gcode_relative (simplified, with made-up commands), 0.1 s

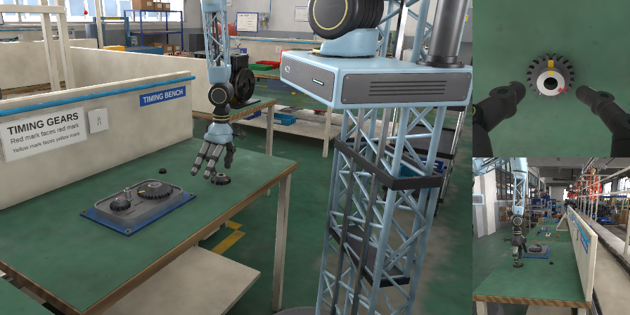R 293 -413 882, 1 0 -100, 70 71 1, 62, tips 0 -44 176, 30 125 157, 0 41 178, -30 122 160. Camera 496 895 1416, -18 -92 -35, -98 19 2

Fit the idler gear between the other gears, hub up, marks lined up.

G91 G1 X-0.1 Y0.3 Z-6.9 A-0.2 B0.1 C3.4 S41.8
M100 (thumb) 0.0 3.5 0.0
M100 (middle) 0.0 -3.7 0.0
